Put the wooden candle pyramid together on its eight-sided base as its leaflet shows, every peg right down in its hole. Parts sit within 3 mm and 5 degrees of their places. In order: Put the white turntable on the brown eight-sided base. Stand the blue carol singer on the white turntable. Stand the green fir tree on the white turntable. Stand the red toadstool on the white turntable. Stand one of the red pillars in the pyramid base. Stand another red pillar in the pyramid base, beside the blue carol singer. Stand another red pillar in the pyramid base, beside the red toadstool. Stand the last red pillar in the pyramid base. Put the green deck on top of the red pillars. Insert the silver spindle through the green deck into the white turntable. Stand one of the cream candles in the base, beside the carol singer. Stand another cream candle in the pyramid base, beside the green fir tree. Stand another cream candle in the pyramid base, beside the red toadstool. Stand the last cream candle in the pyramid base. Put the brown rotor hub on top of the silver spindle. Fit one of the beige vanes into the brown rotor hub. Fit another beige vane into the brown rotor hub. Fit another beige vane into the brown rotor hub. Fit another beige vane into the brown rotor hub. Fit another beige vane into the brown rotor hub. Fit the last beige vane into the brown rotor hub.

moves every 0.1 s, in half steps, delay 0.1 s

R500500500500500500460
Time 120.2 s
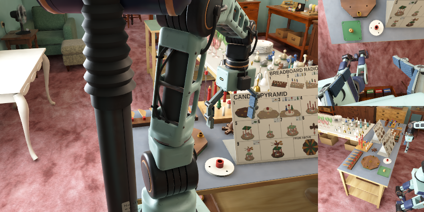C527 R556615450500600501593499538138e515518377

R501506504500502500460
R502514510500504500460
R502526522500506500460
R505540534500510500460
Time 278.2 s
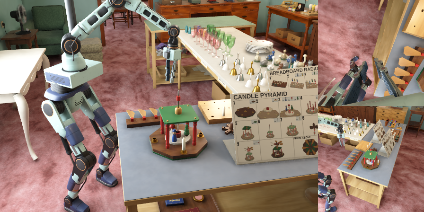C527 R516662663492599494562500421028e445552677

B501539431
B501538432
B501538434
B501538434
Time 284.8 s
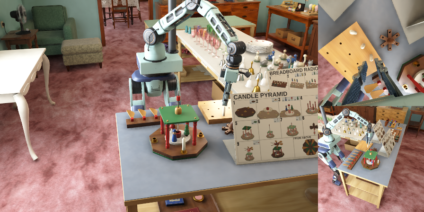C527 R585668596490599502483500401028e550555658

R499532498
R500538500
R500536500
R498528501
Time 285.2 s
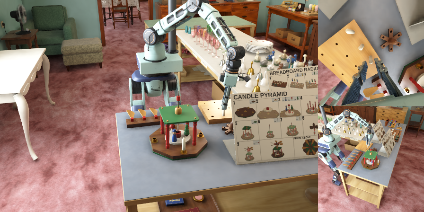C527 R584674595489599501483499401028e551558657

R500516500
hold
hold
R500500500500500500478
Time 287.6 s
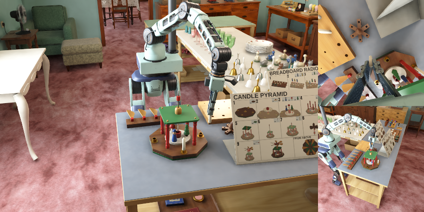C527 R559665563490599501495501400012e537564638

R455506441498494501500
R466510458500496500500
R482510475
R493510488
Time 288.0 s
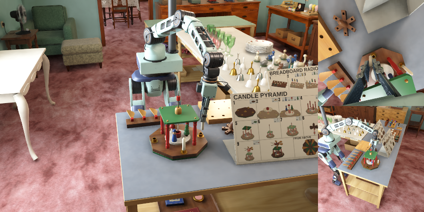C527 R549667550490599500500500400012e531573630

R498506496
hold
hold
hold
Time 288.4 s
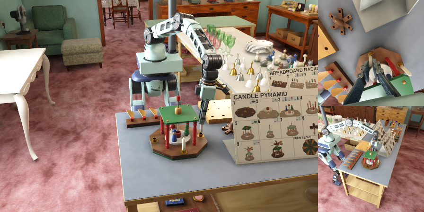C527 R548668548489599500500500400012e530575628

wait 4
R497504499498500501500
R497508497
R499510498
R500510500
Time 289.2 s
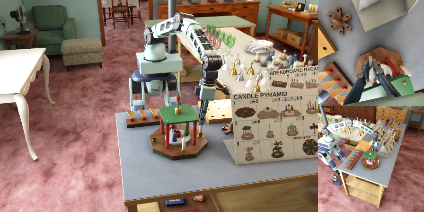C527 R548669548489599499500499400012e530575629

R500512500
R500512500
R500512500
R500510500
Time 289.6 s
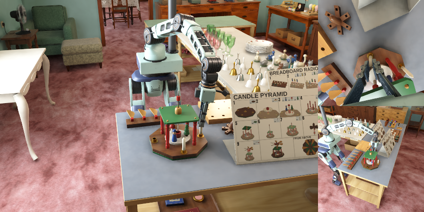C527 R548672548489599499500499400012e531576628

R500512500
R500510500
R500506500
R500502500
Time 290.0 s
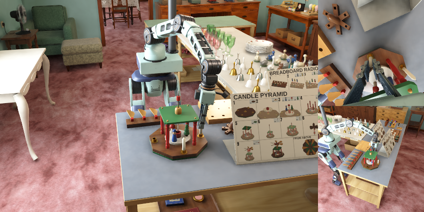C527 R548674548489599499500499400012e531577628

hold
hold
R500502500501500502516
hold
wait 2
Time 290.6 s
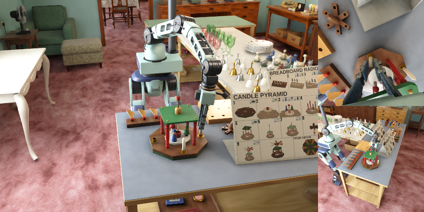C527 R548674548488599500500500400020e531578628

R500494500
R500482500
R500466500
R500452500
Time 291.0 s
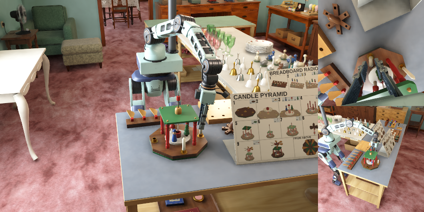C527 R548672548488599500500500400028e531577628

R512446508499500498500
R533450525499502498500
R554462544e529464536
R571476557499504498500e537466539
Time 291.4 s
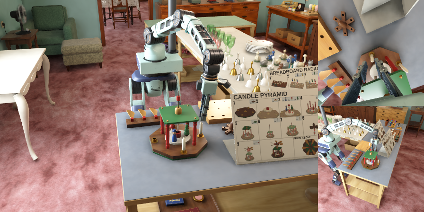C527 R551662550489599499499499400028e531570631

R577490560501506497500e535474539
R577498562501506497500e534480538
R577502562500506496500e531482537
R579502561500508496500e530486535
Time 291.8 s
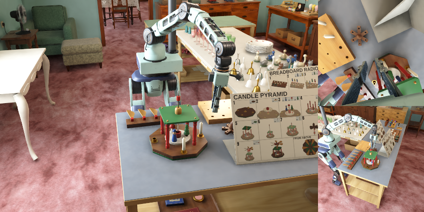C527 R567659563491600499496499400028e539563640

R579502561502508495500e530490533
R579502561502506495500
R577502562500506496500
R578504564500506496500
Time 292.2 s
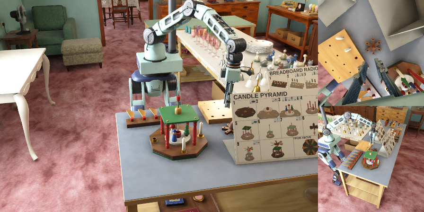C527 R584659577495600500490500400028e546561648

R577506562500506496500
R577508560500506496500
R573514558500506496500
R564520551498504496500
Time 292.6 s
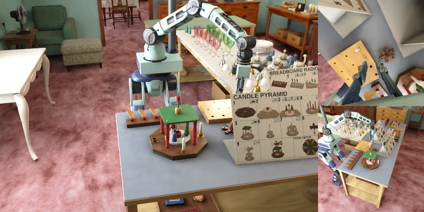C527 R602660591498600500486500401028e552560655

R550526539499502498500
R533528525501502497500
R516524512
R506514504
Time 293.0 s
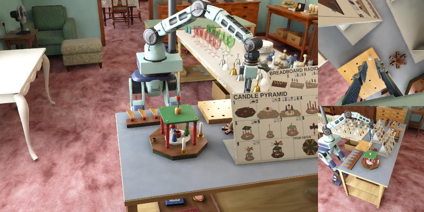C527 R613665600500600500483500401028e557564659

R503506501
hold
hold
hold
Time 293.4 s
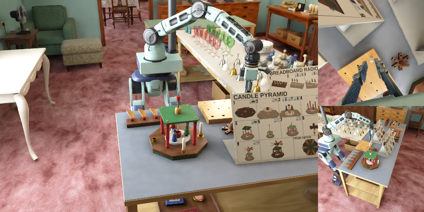C527 R614668600500600500483500401028e557565659

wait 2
R497512499
R497528497498500501500
R497544499
R500550500e513524499
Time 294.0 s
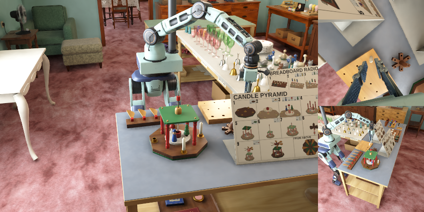C527 R614669600500600500483500401028e558566658

R500536500e511518500
R500520500
hold
R500502500500500500478
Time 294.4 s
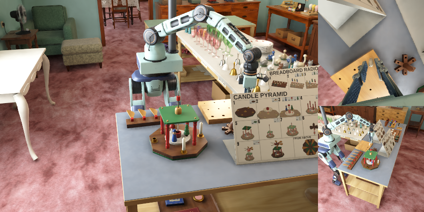C527 R614678600500600499483499401028e560570658

hold
hold
hold
hold
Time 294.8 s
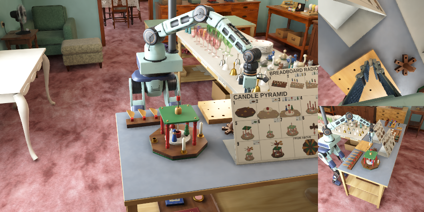C527 R614679600500600499483499401013e560570658

hold
R500498500
R500488500
R500476500
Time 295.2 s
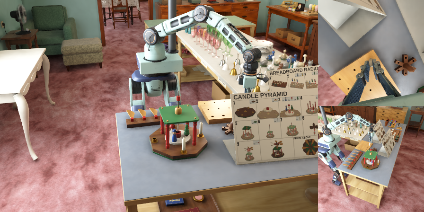C527 R614678600500600499483499401012e560570658

R500462500
R500450500
R496436500500504500500
R488422497500512500500
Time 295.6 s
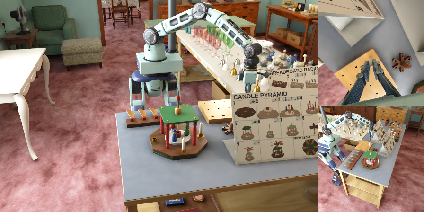C527 R613671600500600499483499401012e558566659

R467416490500520500500
R444420483503528501500
R422444475503538501500
R407472471501548502500e466460508
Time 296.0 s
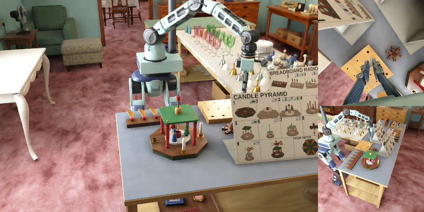C527 R606653598500600499469499405012e552555661

R399496470500552500500e470468507
R398510472500554500500
R397518469501554502500
R399518470501550502500
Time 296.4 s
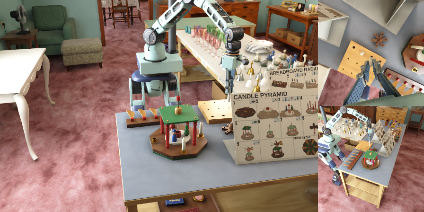C527 R585651591501600499435500424012e544547662

R399520470501546502500
R398520470500544500500
R399520470500540500500
R397520469501534502500e480500478
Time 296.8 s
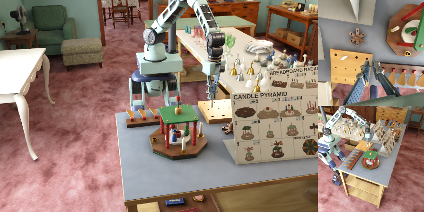C527 R562655585501600500412501452012e538545659

R397520469501528502500e481504476
R399520470498524501500e475504474
R399522470498518501500
R403522473500514500500
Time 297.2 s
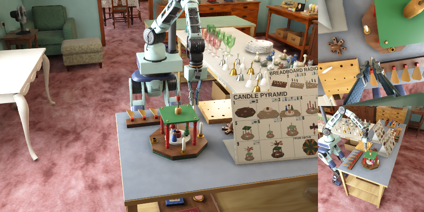C527 R540660578500600500403500474012e533545653

R410524474500510500500
R425524478498506501500
R448522486
R467520490501502502500
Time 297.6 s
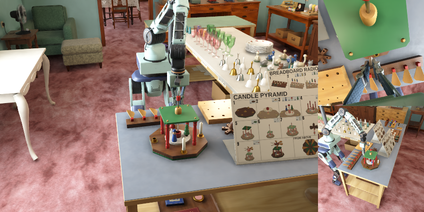C527 R520665572501600500402501482012e526547645

R484514494
hold
hold
hold
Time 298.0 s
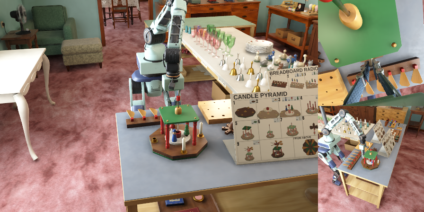C527 R515668571500600500402500482012e524549642

R500500500
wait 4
R500502500
R498508501498500501500
R498510501496500502500
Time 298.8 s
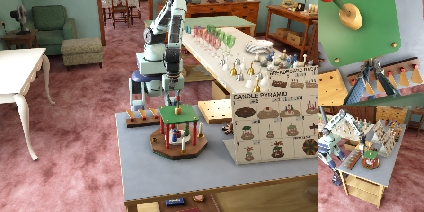C527 R515668571500600500402500482012e524549642

R499510503
R500510500
R500512500
R500512500
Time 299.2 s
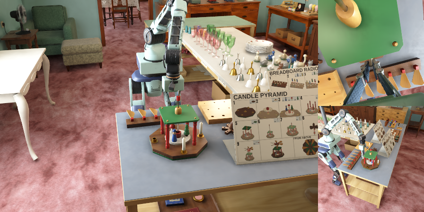C527 R515671571499600498402499482012e525550642

R498512501
R498512501
R500512500
R500512500500500500500
